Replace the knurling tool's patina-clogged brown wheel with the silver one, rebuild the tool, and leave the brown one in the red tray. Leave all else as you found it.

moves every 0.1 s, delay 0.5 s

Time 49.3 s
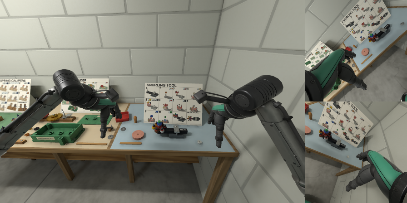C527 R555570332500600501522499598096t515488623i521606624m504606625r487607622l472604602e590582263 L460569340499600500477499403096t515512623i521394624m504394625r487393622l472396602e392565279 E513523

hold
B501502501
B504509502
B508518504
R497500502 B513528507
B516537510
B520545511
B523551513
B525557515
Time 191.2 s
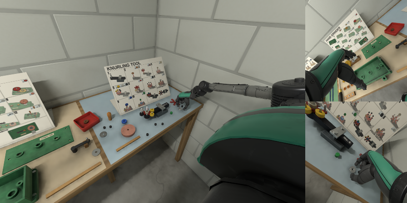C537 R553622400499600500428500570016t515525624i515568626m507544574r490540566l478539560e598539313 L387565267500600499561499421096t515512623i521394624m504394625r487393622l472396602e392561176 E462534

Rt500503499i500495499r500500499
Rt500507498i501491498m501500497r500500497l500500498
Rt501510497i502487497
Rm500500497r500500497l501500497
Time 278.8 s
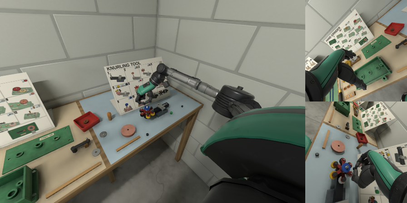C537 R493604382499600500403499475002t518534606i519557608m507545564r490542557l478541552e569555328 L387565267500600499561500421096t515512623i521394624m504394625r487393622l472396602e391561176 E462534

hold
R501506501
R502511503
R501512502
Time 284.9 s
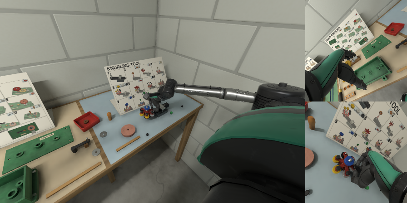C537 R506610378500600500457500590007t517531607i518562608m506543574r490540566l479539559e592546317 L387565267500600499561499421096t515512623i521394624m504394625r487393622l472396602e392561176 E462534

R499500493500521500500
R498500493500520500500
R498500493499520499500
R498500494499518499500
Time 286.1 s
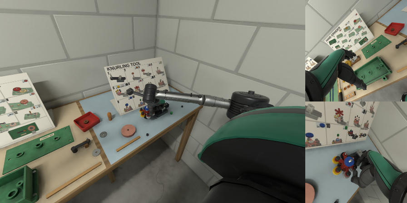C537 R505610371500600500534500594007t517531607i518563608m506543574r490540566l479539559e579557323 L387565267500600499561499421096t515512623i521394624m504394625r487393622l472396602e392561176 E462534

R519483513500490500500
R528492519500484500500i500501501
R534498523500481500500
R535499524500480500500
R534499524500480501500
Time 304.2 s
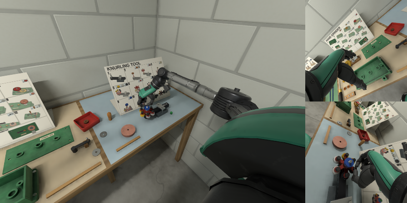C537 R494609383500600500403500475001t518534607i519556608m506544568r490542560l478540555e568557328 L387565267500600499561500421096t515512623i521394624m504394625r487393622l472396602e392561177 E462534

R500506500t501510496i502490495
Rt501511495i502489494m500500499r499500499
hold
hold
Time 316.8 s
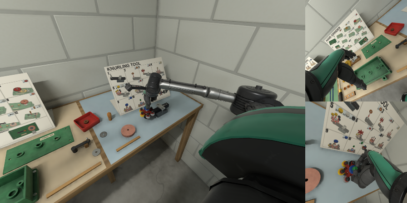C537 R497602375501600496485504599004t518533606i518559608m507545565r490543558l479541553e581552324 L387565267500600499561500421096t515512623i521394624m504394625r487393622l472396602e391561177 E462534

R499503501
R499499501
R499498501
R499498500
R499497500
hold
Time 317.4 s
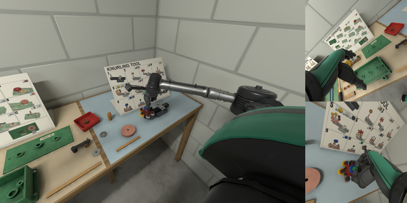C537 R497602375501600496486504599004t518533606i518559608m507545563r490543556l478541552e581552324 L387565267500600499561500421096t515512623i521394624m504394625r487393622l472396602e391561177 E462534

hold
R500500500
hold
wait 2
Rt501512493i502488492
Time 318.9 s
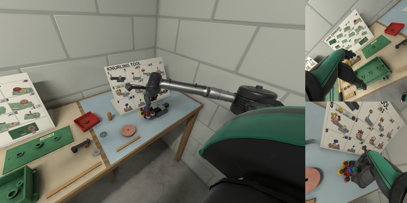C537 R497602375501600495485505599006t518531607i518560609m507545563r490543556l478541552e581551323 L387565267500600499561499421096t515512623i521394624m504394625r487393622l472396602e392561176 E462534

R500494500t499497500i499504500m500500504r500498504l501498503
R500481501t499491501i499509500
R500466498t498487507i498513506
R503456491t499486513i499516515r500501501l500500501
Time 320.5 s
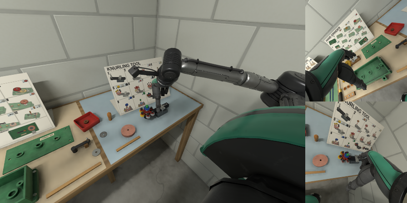C537 R508573348501600496486504599071t515488623i516606624m507543574r490540566l478539559e596536315 L387565267500600499561499421096t515512623i521394624m504394625r487393622l472396602e392561177 E462534

hold
hold
hold
hold
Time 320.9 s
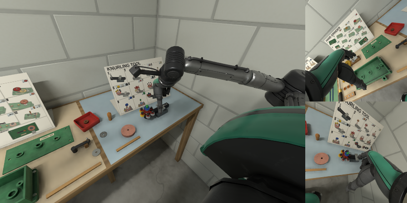C537 R509573347501600495486505599071t515488623i516606624m507543574r490540566l478539559e596535314 L387565267500600499561499421096t515512623i521394624m504394625r487393622l472396602e392561176 E462534

hold
hold
hold
hold
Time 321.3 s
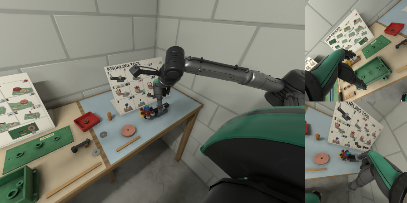C537 R509573347501600495486505599071t515488623i516606624m507543574r490540566l478539559e596535314 L387565267500600499561499421096t515512623i521394624m504394625r487393622l472396602e392561176 E462534

hold
hold
hold
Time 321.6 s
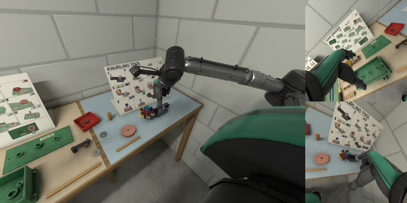C537 R509573347501600495486505599071t515488623i516606624m507543574r490540566l478539559e596535314 L387565267500600499561499421096t515512623i521394624m504394625r487393622l472396602e392561176 E462534

hold
hold
hold
hold
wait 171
done
